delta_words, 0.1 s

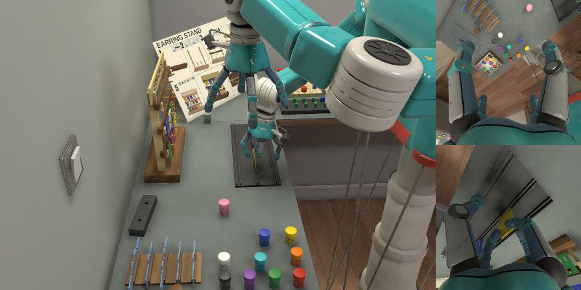R 100 747 1115, -13 99 1, -99 -13 7, 72, tips 0 -58 123, 1 0 119, 0 28 123, -30 0 123. L 44 384 747, 0 100 0, -9 0 100, 126, tips 0 73 123, 73 0 123, 0 -73 123, -73 0 123. Base. Camera 812, -2 54 84, 100 3 0

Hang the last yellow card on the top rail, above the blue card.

R right 0 open 1t500500500i500500501m500499500r500500500 L right 0
